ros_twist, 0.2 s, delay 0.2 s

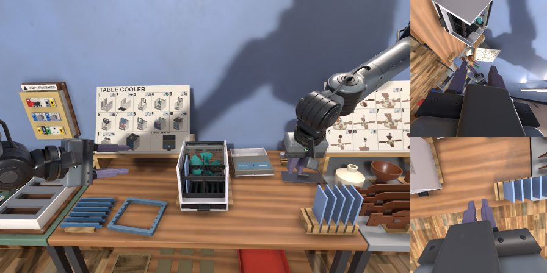R 222 -173 234, 28 -20 -94, -58 -82 0, 15. L 404 246 323, 14 -92 -35, 33 -29 90, 44. Base. Camera -100 330 608, 76 -48 -44, -55 -83 -3

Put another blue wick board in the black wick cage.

right_twist: {linear: {x: -0.126, y: -0.139, z: -0.096}, angular: {x: 0.01, y: 0.01, z: -0.04}}
right_gripper: {position: 0.015}
left_twist: {linear: {x: 0.000, y: 0.000, z: 0.000}, angular: {x: 0.00, y: 0.00, z: 0.00}}
left_gripper: {position: 0.044}
cmd_vel: {linear: {x: 0.000, y: 0.000}, angular: {z: 0.00}}
